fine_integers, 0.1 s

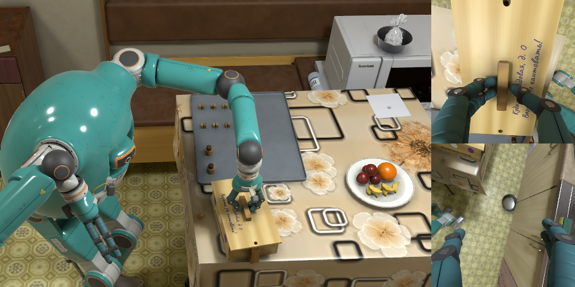R 286 -377 1083, 39 -1 -92, 62 -73 28, 126, tips 0 -75 146, 12 74 147, -12 74 147. L 541 18 859, 1 2 -100, -86 -50 -2, 22, tips 0 20 146, 12 -19 147, -12 -19 147. Base. Camera 770 -1122 2241, -20 69 -70, 95 31 3
28605,-37719,108264,27277,10700,5498,12610,0,-7488,14559,1151,7364,14674,-1151,7363,14674,54127,1766,85878,-27073,15538,2,2205,0,2014,14562,1152,-1914,14685,-1151,-1888,14678,0,0,0

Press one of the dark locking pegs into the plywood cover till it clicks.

28604,-37717,108267,27275,10702,5498,12610,0,-7487,14560,1151,7360,14675,-1152,7360,14675,54127,1766,87578,-27072,15537,0,2239,0,1974,14556,1151,-1952,14643,-1151,-1844,14662,-21,-7,1
